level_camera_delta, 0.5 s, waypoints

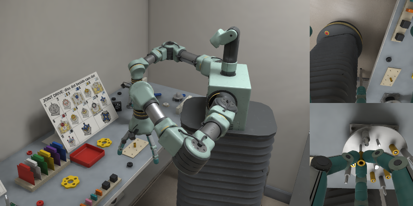R -87 887 1615, 0 100 0, 85 0 53, 6, tips 0 -11 146, 10 5 146, -10 5 146. L -39 736 1014, 0 100 0, -98 0 -17, 142, tips 0 82 147, 71 -41 147, -71 -41 147. Base. Camera 1004, 1 47 88, 100 -1 0

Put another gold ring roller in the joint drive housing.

R499507499500500500494t500510495i488492492m512493493 L500500500 B500500500
